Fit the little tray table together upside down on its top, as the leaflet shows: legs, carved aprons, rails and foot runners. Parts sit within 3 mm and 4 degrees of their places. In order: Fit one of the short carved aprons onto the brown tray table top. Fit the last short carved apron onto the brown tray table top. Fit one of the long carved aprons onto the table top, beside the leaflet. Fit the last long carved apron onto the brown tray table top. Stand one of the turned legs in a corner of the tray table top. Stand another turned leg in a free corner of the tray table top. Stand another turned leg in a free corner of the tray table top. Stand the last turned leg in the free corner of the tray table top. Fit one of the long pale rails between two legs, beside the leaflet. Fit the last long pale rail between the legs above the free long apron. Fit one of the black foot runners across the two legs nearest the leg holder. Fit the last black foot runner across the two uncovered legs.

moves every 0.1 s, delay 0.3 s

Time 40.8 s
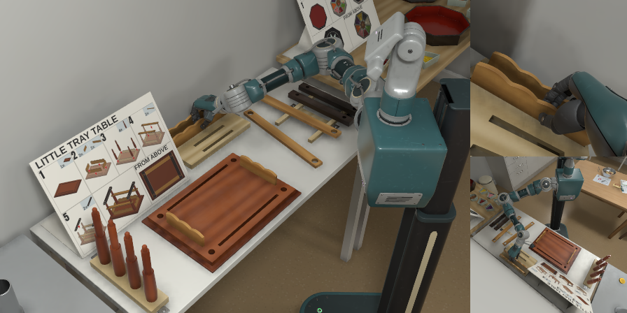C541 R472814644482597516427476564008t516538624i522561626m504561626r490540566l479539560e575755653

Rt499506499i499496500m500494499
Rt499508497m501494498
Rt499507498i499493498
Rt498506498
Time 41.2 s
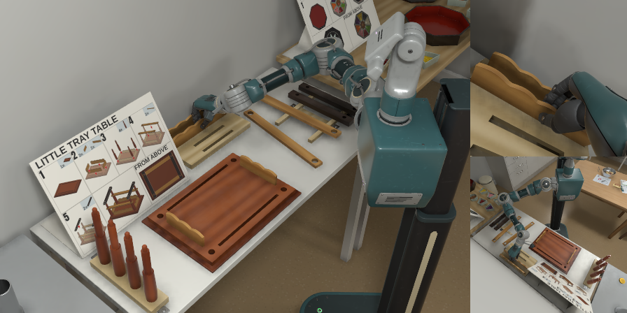C541 R472814644481597516427476564005t516537625i521558626m503557627r490540566l479539560e575755653

Rt498507497
hold
R501498499
R501491499
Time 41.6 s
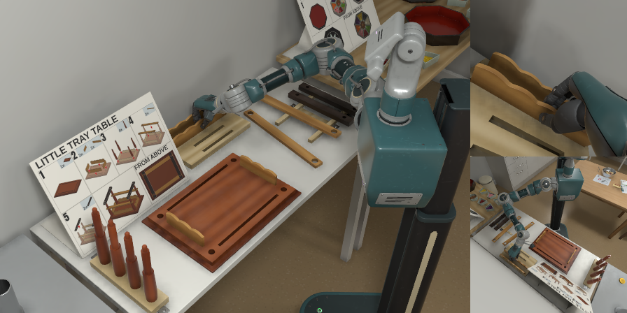C541 R472814644481597516427476564004t515537625i520556626m504556627r490540566l479539560e575755653

R501481499
R502469498
R505461494
R514460484
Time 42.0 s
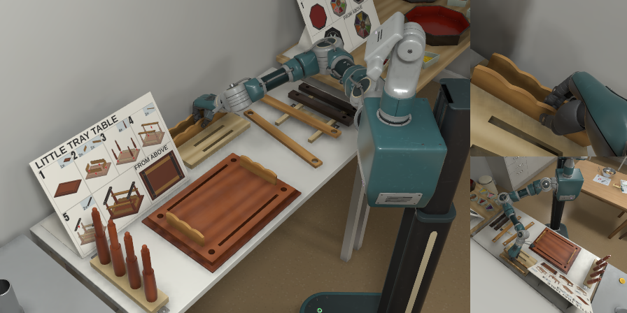C541 R472812644482597516427476564004t514537625i520556626m504556627r490540566l479539560e575755654

R524465475500500499500
R533477466499500498500
R536489461
R532497455498500498500e500497501
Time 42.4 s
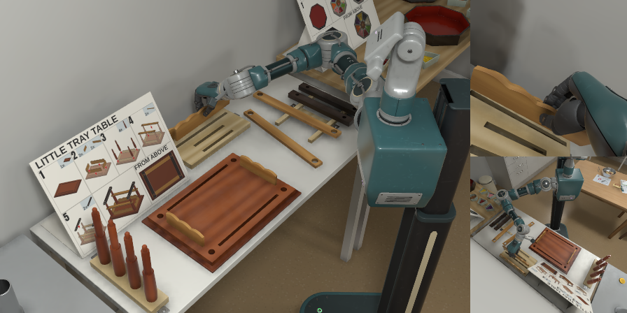C541 R476798640481597516427476564004t514536625i520555626m504556627r490540566l479539560e577750655

R525500451498500498500
R514500447498500497500
R504501445
R490500445498500498500
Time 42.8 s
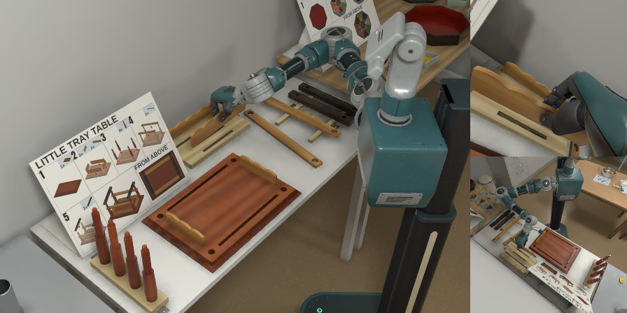C541 R489793624483598514427478565004t514536625i520555626m504556627r490540566l479539560e580747656

R481500446498500498500
R476500449498500497500e447525467
R474500451499499498500e451518465
R475499456499499499500e458513465
